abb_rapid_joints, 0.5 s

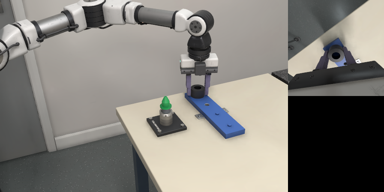R joints -18 97 94 75 83 88 61, 820 -202 32, 0 1 -100, 89 -46 0, 45. Torso joints 546. Base. Camera 282 -966 541, 36 79 -49, 90 -44 -5
MoveAbsJ [-17.8,96.7,94.4,74.5,82.8,88.0,60.9], vmax, fine, tool0;
g_MoveTo 45.0;
Set_torso [546.2];
Set_base [0.0,0.0,0.0];

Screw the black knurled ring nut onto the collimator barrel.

MoveAbsJ [-17.8,100.2,92.5,74.5,79.7,90.9,47.2], vmax, fine, tool0;
g_MoveTo 35.1;
Set_base [-0.1,0.0,0.0];
